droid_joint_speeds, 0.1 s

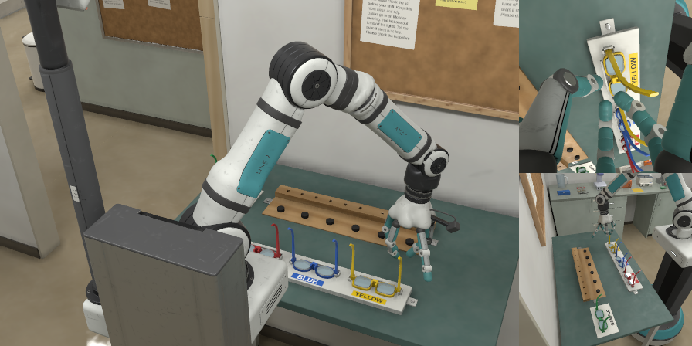R joints 38 28 109 0 53 -153, 422 -285 124, -14 11 -98, -40 90 16, 21, tips 0 -18 147, 112 -36 130, 11 15 146, -11 15 146, -109 -35 133. Torso joints 731. Base. Camera -775 -559 1146, 74 40 -55, 44 -89 -5

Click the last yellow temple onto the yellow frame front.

[-0.16, -0.14, -0.33, 0.03, 0.47, 0.15, 0.81, 0.000, -0.036, 0.000, 0.000, 0.000, 0.000, 0.027, 0.031, -0.006, -0.021, 0.030, 0.000, 0.010, 0.000, 0.010, 0.000, 0.000, 0.000, 0.00]
